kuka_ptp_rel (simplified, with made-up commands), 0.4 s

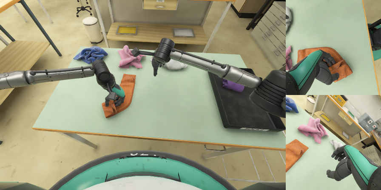R joints 63 31 -76 95 30 -76 70, 545 -65 916, 0 0 -100, 100 -8 0, 47, tips 15 16 124, 21 77 125, 4 78 126, -12 78 122, -28 80 109. L joints 72 46 -98 105 70 -67 -2, 380 155 838, -23 48 -85, -37 77 53, 33, tips 15 -23 124, 21 -71 125, 4 -70 125, -12 -67 121, -28 -71 110. Torso joints 327. Base. Head 0 54. Camera 93 0 1370, 54 0 -84, 0 -100 0

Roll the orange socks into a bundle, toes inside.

R: PTP_REL {A1 -0.01, A2 -0.02, A3 0.01, A4 -0.10, A5 0.00, A6 0.07, A7 -0.04}
R: GRIP(46.9)
L: PTP_REL {A1 0.26, A2 -1.21, A3 0.74, A4 -0.73, A5 0.82, A6 -0.37, A7 0.07}
L: GRIP(33.1)
L: SET_thumb({thumb_x 0.3, thumb_y -1.3, thumb_z 0.2})
L: SET_index({index_x 0.3, index_y 1.5, index_z 0.0})
L: SET_middle({middle_x -0.1, middle_y 1.0, middle_z 0.0})
L: SET_ring({ring_x -0.4, ring_y -1.8, ring_z 0.3})
L: SET_little({little_x 1.1, little_y -1.3, little_z -0.2})
